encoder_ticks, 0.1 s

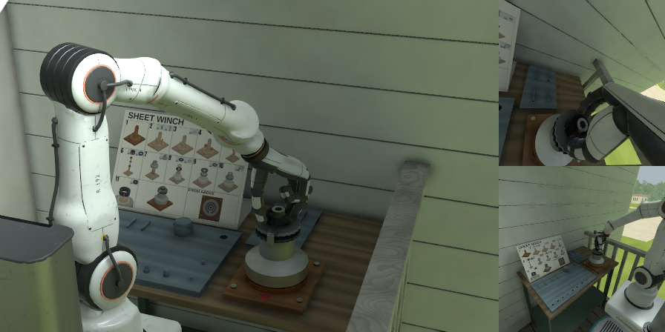R joints 22 -5 127 -32 28 28, 529 -207 199, 0 -1 -100, 80 -61 0, 67, tips 22 22 177, 33 110 178, 9 110 178, -14 57 93, -30 55 84. Torso joints 500. Base. Camera -803 -580 952, 86 29 -42, 32 -95 1
2296,1993,3493,1685,2361,2368,67,22,22,177,33,110,178,9,110,178,-14,57,93,-30,55,84,500,0,0,2048

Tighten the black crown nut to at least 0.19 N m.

2332,1990,3496,1888,2319,2106,67,22,23,177,33,111,178,9,110,178,-14,57,94,-30,55,84,500,0,0,2048
